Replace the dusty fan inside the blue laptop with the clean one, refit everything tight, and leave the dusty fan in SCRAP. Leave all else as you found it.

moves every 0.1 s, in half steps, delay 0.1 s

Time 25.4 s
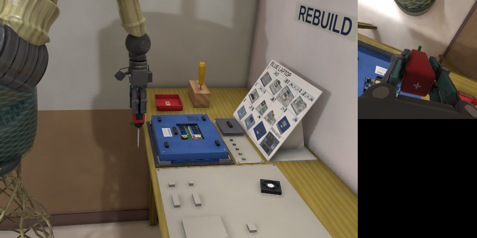C524 R473623556500600501468499595041e437454518

R520402532500470500500
R525414535500468500500
R530430540500468500500
R537450555500472502500
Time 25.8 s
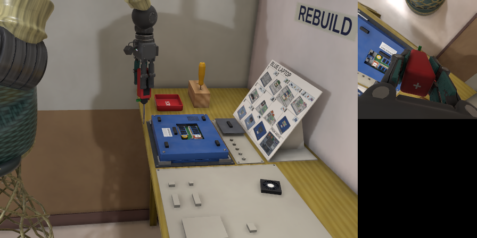C524 R477603563500600501446499584041e433447508

R542464564500474500500
R535480555500480500500
R526492539500488500500
R512498518502494500500
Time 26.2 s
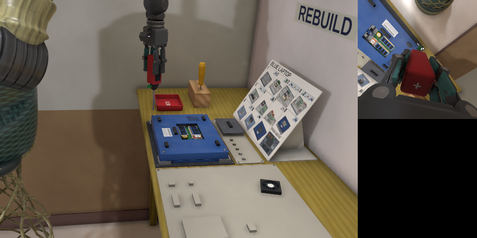C524 R485596575499600500432499573041e439449510

R503498505
hold
hold
R496506499
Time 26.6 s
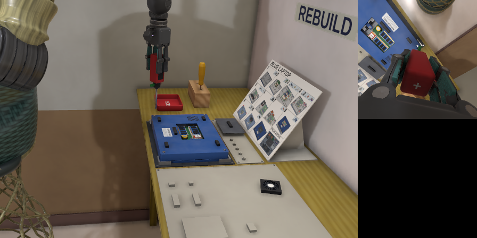C524 R487596576499600501431499572041e440449510

R492520494
R492530492
R495530497
R498524500
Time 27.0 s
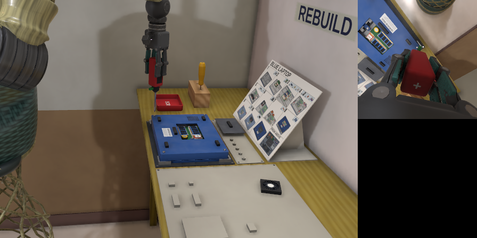C524 R485602575499600501431499572041e441451513

R498518499
R498514499
hold
hold
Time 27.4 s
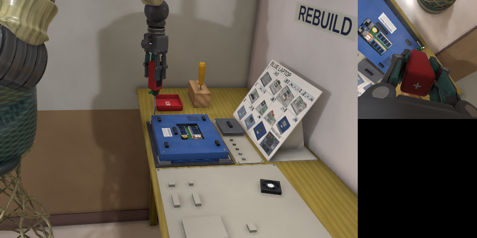C524 R485603575500600501431500572041e441452514

hold
hold
hold
hold
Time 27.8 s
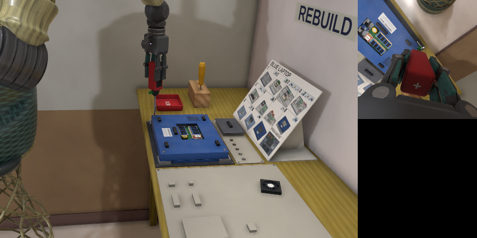C524 R485604575500600501431500572041e441452514

hold
hold
R498514500
hold
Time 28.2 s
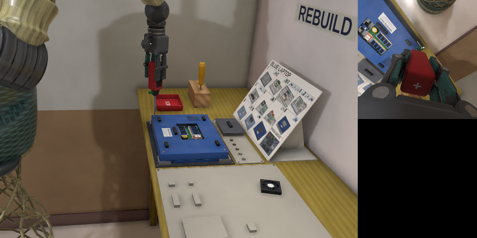C524 R485603575500600501431500572041e441452514

R498516500
hold
hold
hold
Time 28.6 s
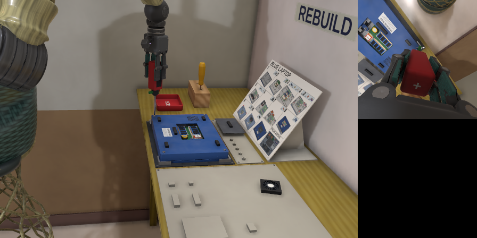C524 R485603575500600500431500572041e441452514

hold
hold
R500516500
hold
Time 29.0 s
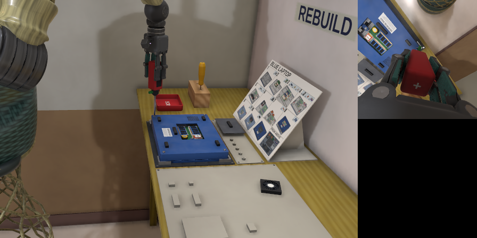C524 R485603575500600500431500572041e441452514

hold
hold
hold
hold
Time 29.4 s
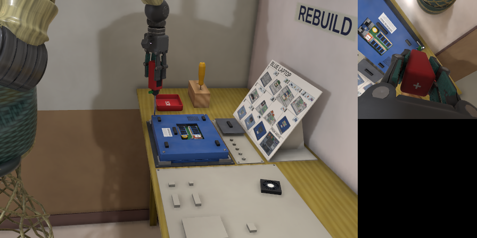C524 R485603575500600500431500572041e441452514

hold
hold
hold
R498516500
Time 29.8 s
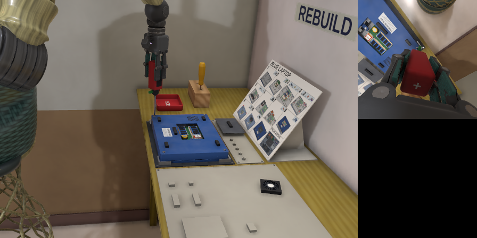C524 R485603575500600501431499572041e441452514

hold
hold
hold
hold
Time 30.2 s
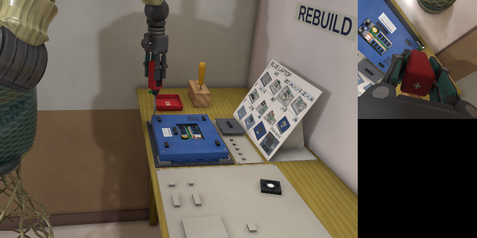C524 R485603576500600500431500572041e441452514

hold
R500508500
R500500500
R500494502
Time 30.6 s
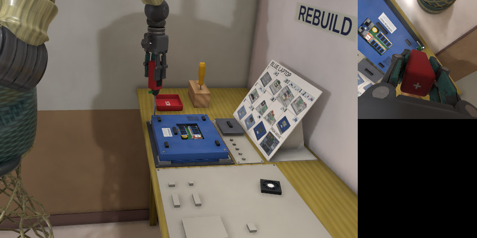C524 R485603576500600500431500572041e441452513

R503486503
R509472502
R511462495
R512472462500490500500
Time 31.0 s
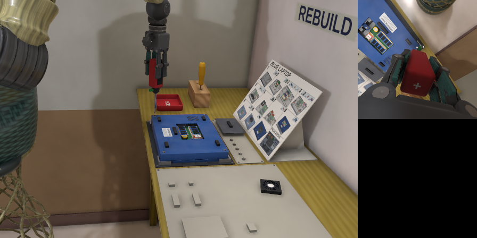C524 R487599576499600501431499572041e441450510

R512486427500480500500
R513496405500476500500
R512496394500474500500
R510498393498474500500
